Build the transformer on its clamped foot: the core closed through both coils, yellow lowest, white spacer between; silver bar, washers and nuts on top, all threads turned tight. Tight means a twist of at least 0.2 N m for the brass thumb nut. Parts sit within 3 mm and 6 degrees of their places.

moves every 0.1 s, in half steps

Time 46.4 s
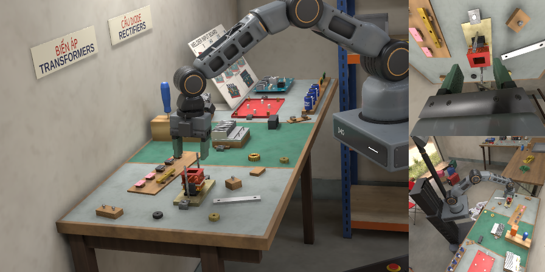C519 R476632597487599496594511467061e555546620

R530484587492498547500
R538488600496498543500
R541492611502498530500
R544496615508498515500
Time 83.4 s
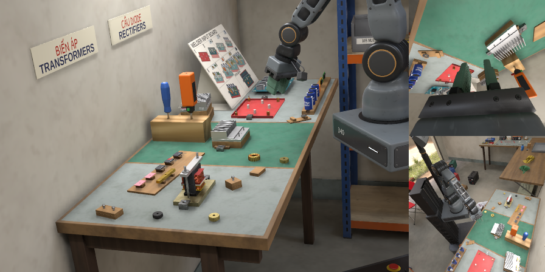C519 R544621688470593520420486442029e608515644

R573524605503530494500
R571530605503528494500
R568538602501526492500
R568552596494524487500
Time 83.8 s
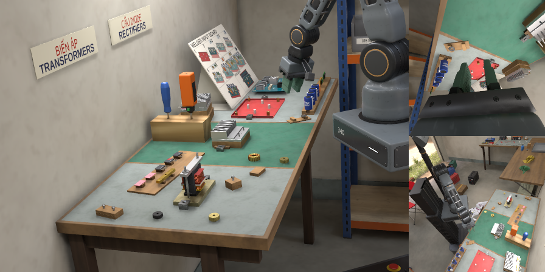C519 R557627706477594525410490457029e605516652

R562564582485520482500
R551576564475516479500
R536578542471514480500
R521572523476512483500
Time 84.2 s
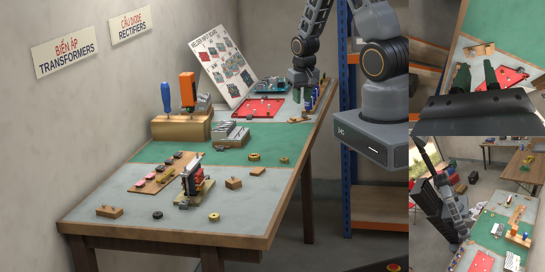C519 R568643720493599510404496471029e597523670

R512556511484508488500
R506540503491504493500
R502524500495502497500
R500510500
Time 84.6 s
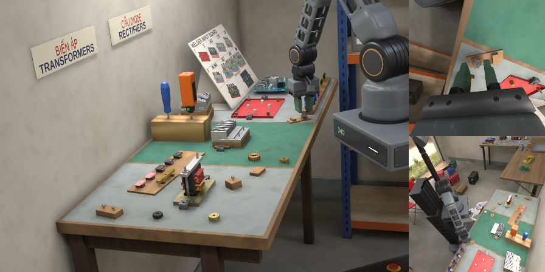C519 R569650721498600504403499474029e593529679

hold
hold
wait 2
R498512500495500497500
R498522502491500495500
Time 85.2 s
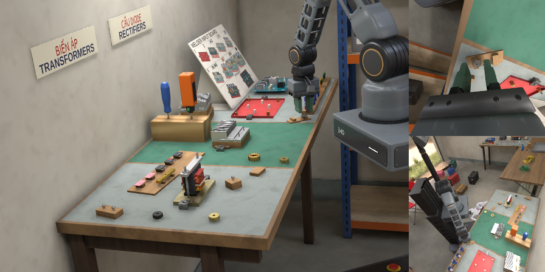C519 R569651721499600503403499474029e592530680

R498524502
R500518502
R500510500
R500506500
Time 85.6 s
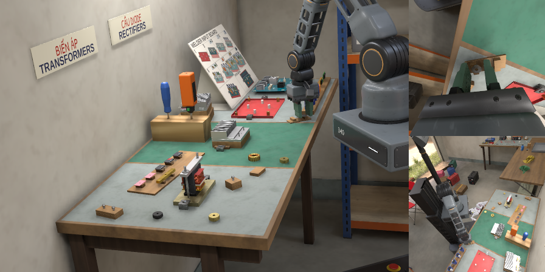C519 R569655721500600500403500474029e590533683

hold
hold
R500500500500500500485
hold
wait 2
